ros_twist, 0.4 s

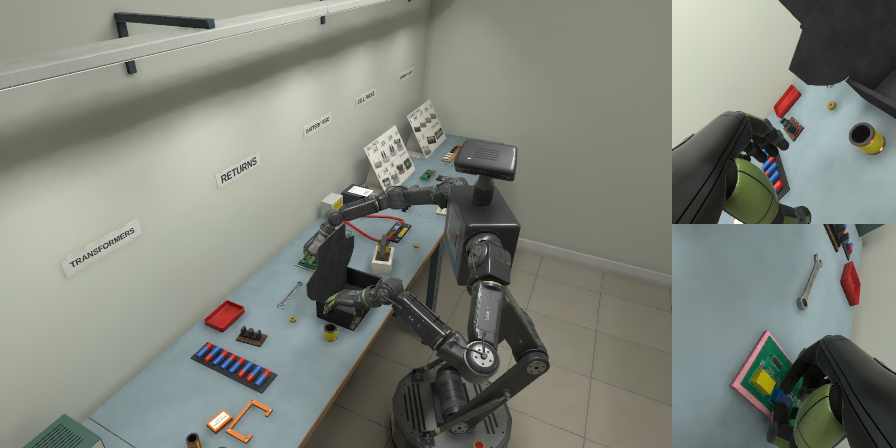R 612 -289 9, 29 -22 -93, 48 88 -6, 3, tips 17 31 107, 19 55 108, 6 43 70, -10 40 62, -21 40 55. L 476 261 192, 31 2 -95, -77 59 -24, 64, tips 15 -7 125, 21 -86 126, 4 -86 125, -12 -87 122, -28 -89 109. Base. Camera 463 1344 1185, 2 -86 -52, -100 -2 -1

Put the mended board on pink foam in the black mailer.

right_twist: {linear: {x: -0.001, y: 0.003, z: 0.042}, angular: {x: 0.00, y: 0.00, z: 0.00}}
right_gripper: {position: 0.000}
right_thumb: {thumb_x: 0.000, thumb_y: 0.000, thumb_z: 0.000}
right_index: {index_x: 0.000, index_y: 0.000, index_z: 0.000}
right_middle: {middle_x: 0.000, middle_y: 0.000, middle_z: -0.010}
right_ring: {ring_x: 0.000, ring_y: 0.002, ring_z: -0.009}
right_little: {little_x: -0.002, little_y: 0.002, little_z: -0.007}
left_twist: {linear: {x: 0.003, y: 0.000, z: -0.001}, angular: {x: 0.00, y: 0.00, z: 0.00}}
left_gripper: {position: 0.064}
left_thumb: {thumb_x: 0.000, thumb_y: 0.000, thumb_z: 0.000}
left_index: {index_x: 0.000, index_y: 0.000, index_z: 0.000}
left_middle: {middle_x: 0.000, middle_y: 0.000, middle_z: 0.000}
left_ring: {ring_x: 0.000, ring_y: 0.000, ring_z: 0.000}
left_little: {little_x: 0.000, little_y: 0.000, little_z: 0.000}
cmd_vel: {linear: {x: 0.000, y: 0.000}, angular: {z: 0.002}}
